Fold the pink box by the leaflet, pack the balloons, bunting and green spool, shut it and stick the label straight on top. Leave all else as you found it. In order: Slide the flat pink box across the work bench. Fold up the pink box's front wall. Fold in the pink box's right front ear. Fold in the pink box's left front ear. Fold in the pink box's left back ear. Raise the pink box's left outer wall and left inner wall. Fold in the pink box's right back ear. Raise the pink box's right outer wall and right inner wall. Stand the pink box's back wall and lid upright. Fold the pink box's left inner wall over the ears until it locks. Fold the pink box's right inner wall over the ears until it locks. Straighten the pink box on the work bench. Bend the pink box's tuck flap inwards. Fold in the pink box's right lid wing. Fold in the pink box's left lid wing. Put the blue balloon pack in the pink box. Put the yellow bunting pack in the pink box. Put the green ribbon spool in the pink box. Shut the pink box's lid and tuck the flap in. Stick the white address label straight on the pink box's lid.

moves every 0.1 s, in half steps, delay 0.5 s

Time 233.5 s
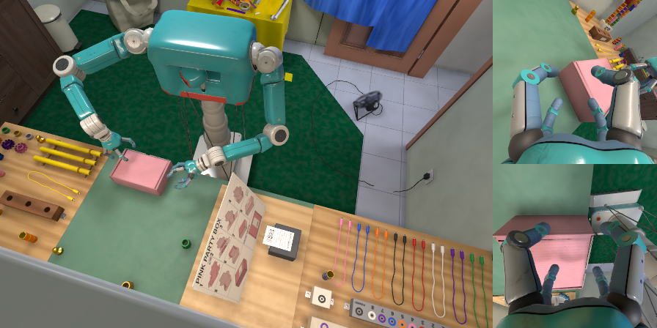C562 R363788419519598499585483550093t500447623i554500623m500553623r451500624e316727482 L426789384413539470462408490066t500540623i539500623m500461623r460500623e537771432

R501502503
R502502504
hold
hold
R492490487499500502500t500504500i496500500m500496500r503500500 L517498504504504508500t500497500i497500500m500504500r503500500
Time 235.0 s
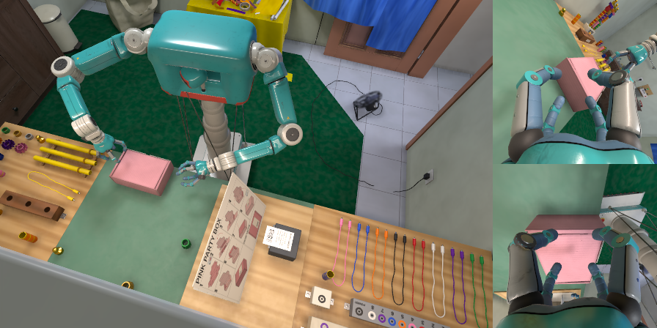C562 R358781411516599497586487549066t500459623i540500623m500539623r460500623e318724478 L436786386406525479477404486052t500533623i533500623m500468623r467500623e552759424

Rt500501500i499500500m500499500r502500500 L603472522498458521500
R499502502t500502500i497500499m500497499r504500499 L595472519500456522500
Rt500501500i501500500m500501500r499500500 L590474516502456523500
Rt500501500r499500500 L589472518500456522500
L592472517500454519500
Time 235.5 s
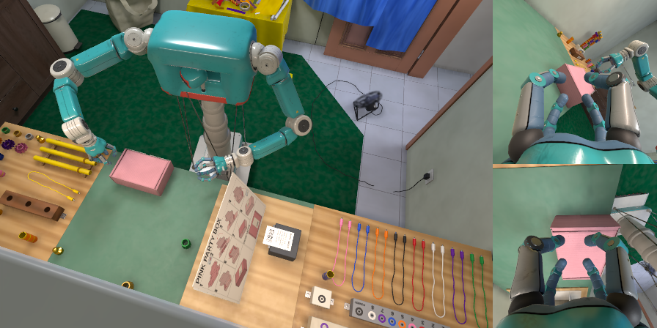C562 R354775403514599496587490548042t500472623i528500623m500527623r472500623e319722473 L455781389406507465499401483038t500527622i525500622m500476622r476500622e565771448

L598468511501454517500
L603464503498454513500
L604462484496454509500
L600464465495454504500
L594466444498456496500
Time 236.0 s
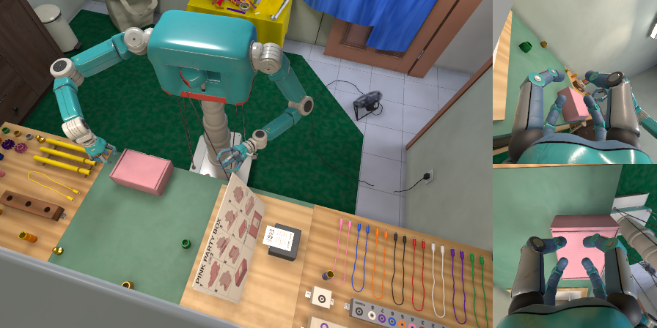C562 R354775404514599496587490548037t500474623i525500623m500525623r475500623e319722473 L482772394428490431525404488045t500529623i529500623m500471623r471500623e570778483

L585468429502458489500
L570474419511464479500
L557484413520470470500
L539506418529478466500
L524532427537486465500
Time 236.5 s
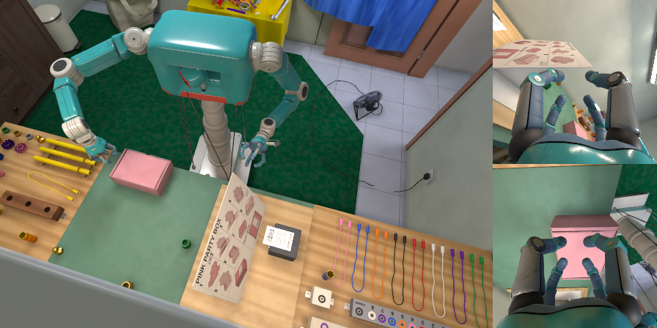C562 R354775404514599496587490548038t500474623i526500623m500526623r474500623e319722473 L510762391465483408536407504045t500529623i529500623m500471623r471500623e568777501

L515550441541494467500
L511560450541498470500
L509562458538500475500e500466438
L506560461534500477500
L504560464534502481500
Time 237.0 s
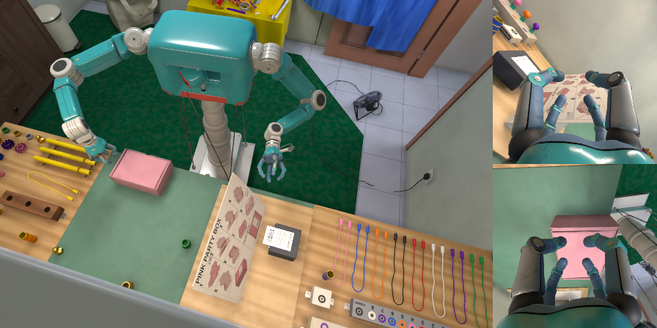C562 R354775404514599496587490548038t500474623i526500623m500526623r474500623e319722473 L529757370492499400514401500045t500529623i529500623m500471623r471500623e584765473

L505560467533504483500
L505562467534504484500
L503562466534504484500
L502544475524502489500
hold
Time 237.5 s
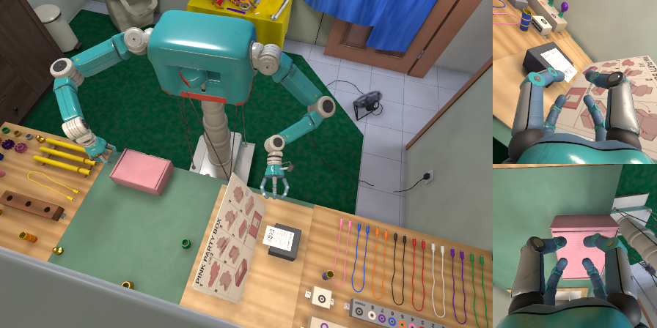C562 R354775404514599496587490548038t500474623i526500623m500526623r474500623e319723473 L532773356500535406488407465045t500529623i529500623m500471623r471500623e587754453

hold
hold
L492512487502502501500
L484522473
L482524469
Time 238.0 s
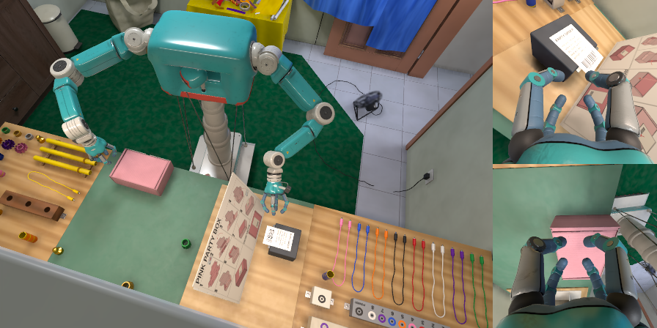C562 R354775403514599496587490548038t500474623i526500623m500526623r474500623e319723473 L534788347504560420475423441045t500529623i529500623m500471623r471500623e582749441

L484516470
L488510471
L490504472
L490502472
L491500473
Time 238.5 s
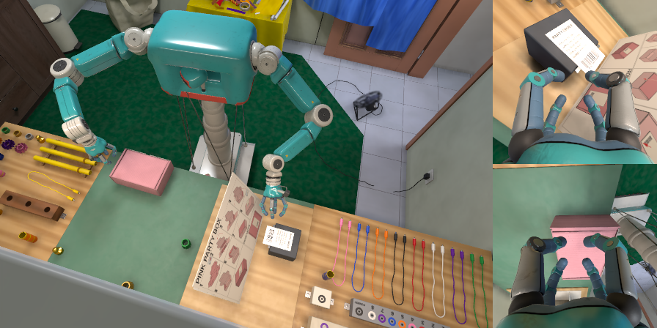C562 R354775403514599496587490548038t500474623i526500623m500526623r474500623e319723473 L532791344504562421474424440045t500529623i529500623m500471623r471500623e580750438

L491500473
L491502473
L491500473
L492502476
L497500483
